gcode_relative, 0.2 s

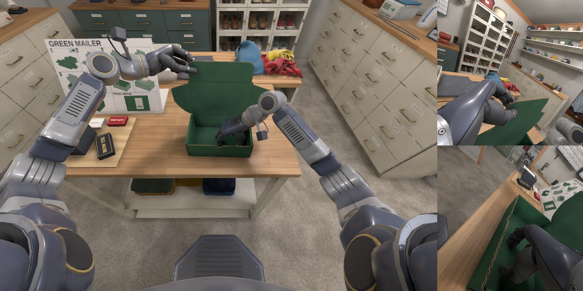R 490 -45 17, 1 0 -100, 10 100 0, 46, tips 15 15 124, 24 78 124, 6 75 124, -10 42 59, -22 40 54. L 596 79 273, -7 -91 -40, -96 17 -22, 1, tips 15 -38 125, 24 -56 126, 7 -52 126, -10 -40 66, -21 -40 59. Base. Head 0 54. Camera 102 1 543, 59 0 -81, 0 -100 0

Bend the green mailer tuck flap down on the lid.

T1 G91 G1 X0.0 Y0.0 Z0.0 A0.0 B0.0 C0.0 S30.8
T2 G91 G1 X4.8 Y0.0 Z-4.3 A-0.2 B-3.2 C-2.1 S0.0
T2 M100 (thumb) 4.0 -27.0 -16.1
T2 M100 (index) -3.4 13.1 -6.6
T2 M100 (middle) -1.5 12.4 -8.3
T2 M100 (ring) 0.0 0.0 -1.5
T2 M100 (little) 0.3 0.0 -3.1
